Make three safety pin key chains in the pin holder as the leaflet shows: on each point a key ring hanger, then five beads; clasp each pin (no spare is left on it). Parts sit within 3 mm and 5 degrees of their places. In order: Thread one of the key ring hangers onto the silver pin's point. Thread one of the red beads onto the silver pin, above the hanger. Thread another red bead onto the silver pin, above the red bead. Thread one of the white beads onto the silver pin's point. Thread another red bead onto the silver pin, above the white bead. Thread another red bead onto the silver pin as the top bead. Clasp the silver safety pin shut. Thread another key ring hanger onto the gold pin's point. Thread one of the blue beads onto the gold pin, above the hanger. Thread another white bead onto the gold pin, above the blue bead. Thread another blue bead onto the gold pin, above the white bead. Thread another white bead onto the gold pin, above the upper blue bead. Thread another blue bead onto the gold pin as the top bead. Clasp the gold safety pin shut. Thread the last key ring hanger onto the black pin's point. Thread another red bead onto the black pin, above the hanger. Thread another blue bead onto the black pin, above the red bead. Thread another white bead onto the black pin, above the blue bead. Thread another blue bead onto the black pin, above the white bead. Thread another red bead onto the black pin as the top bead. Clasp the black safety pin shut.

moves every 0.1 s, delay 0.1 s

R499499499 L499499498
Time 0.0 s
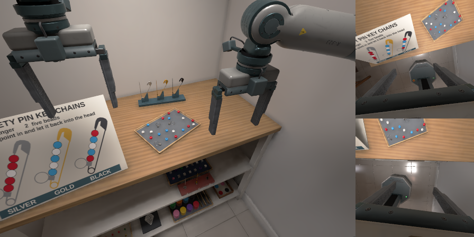C539 R541581341500600500596500528128e623528328 L444558332500600500596500528128e375504284 E483539

B502500504
B507500515
R499499499 B513501531
B520502546
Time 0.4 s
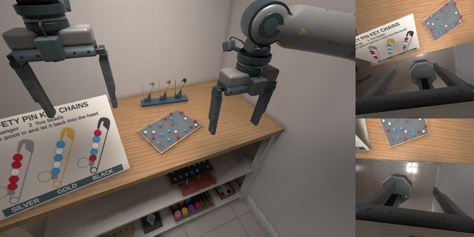C539 R540580341499600500596500528128e622528329 L444558332500600500596500528128e374504285 E483539

L497501501 B525503559
B529504568
B531504574
B533504576
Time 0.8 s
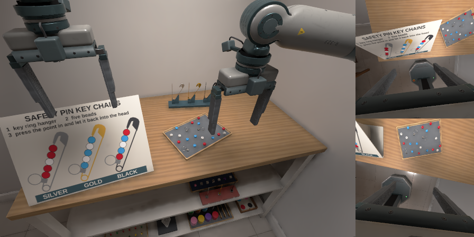C539 R540581341500600500596500528128e626528324 L444558332500600500596500529128e377504286 E483539

B532504575
B530504570
B526503562
B521503551
